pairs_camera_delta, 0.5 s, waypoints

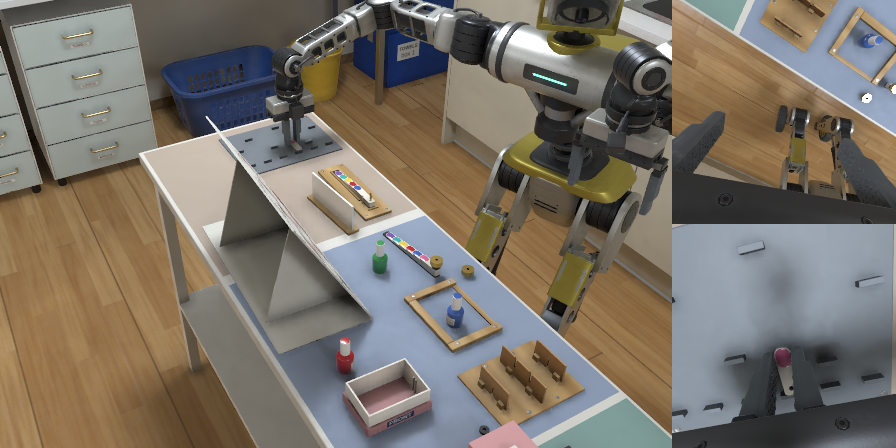R -112 -217 1825, 1 79 61, 87 -31 38, 15. L 432 -52 1134, 1 80 61, -73 -41 54, 110. Base. Camera 950, -1 -80 -61

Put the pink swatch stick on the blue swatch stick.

R: position x=+42 y=+0 z=-76 grip=-15 | L: position x=+0 y=+0 z=+0 | base forward=+0 left=+0 turn_left=+0.0
